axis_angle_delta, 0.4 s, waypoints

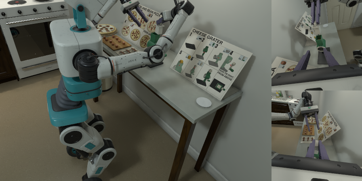R 568 105 309, -6 84 -55, 100 7 0, 15. L 528 264 255, 41 -69 -60, -91 -38 -18, 60. Base. Camera -81 -984 737, 34 72 -61, 92 -39 5

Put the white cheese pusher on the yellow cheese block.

right position: -0.2 3.2 -0.4; rotation: 0.02 0.02 1.00 7.0; gripper: 0.0
left position: 0.0 0.0 0.0; rotation: -0.84 -0.10 -0.54 0.1
base: 0.0 0.0 0.0
